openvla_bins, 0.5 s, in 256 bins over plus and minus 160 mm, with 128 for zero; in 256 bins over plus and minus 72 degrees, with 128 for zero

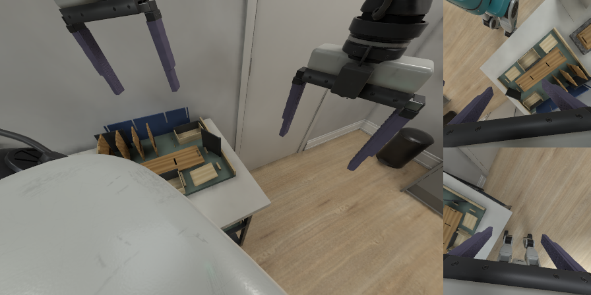R 193 -6 328, 0 71 71, 73 48 -48, 128. L -167 -134 349, 13 68 72, -98 -2 19, 128. Base. Head 43 45. Camera 1362, 0 -71 -71

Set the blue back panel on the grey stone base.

128 128 128 128 128 128 255 109 104 155 119 92 75 255 128 128 128 128 128
